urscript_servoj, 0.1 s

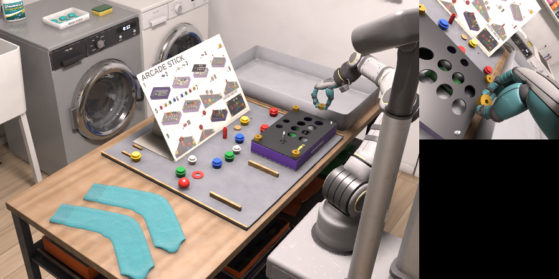R joints 108 44 64 80 -10 54 -54, 346 -413 121, 0 0 -100, 100 -3 0, 17, tips 12 25 105, 18 54 105, 4 55 105. Torso joints 500. Base. Camera -305 1063 1023, 50 -66 -55, -79 -61 1
servoj([1.8773, 0.7683, 1.1112, 1.3968, -0.1681, 0.9503, -0.9504])
rq_move(202)
set_thumb([0.012, 0.025, 0.105])
set_index([0.018, 0.054, 0.105])
set_middle([0.004, 0.055, 0.105])
set_torso([0.500])
set_base([0.000, 0.000, 0.0000])

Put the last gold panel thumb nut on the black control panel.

servoj([1.9775, 0.8264, 1.1390, 1.4141, -0.1649, 1.0171, -1.1260])
rq_move(248)
set_thumb([0.014, 0.040, 0.100])
set_index([0.017, 0.044, 0.102])
set_middle([0.003, 0.051, 0.104])
